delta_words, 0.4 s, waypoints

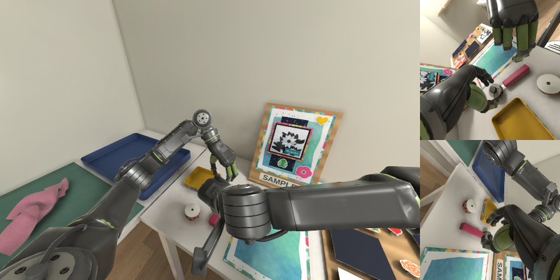R 23 379 261, 27 90 34, -72 -5 69, 41, tips 15 19 124, 24 75 125, 6 75 125, -10 40 67, -21 39 59. L 43 387 385, 0 100 -1, -78 0 63, 41, tips 15 -19 124, 24 -75 125, 6 -75 125, -10 -40 67, -22 -39 60. Base. Camera 494, 0 51 86, 100 0 0

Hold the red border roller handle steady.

R left 20 down 44 near 3 tipaway 1 ccw 12 tipright 4 open 1t500500500i500500500m500500500r500500499l500500500 L right 39 down 8 near 1 cw 17 tipright 1 open 1t500500500i500500500m500500500r500500499l500500500 B500500500
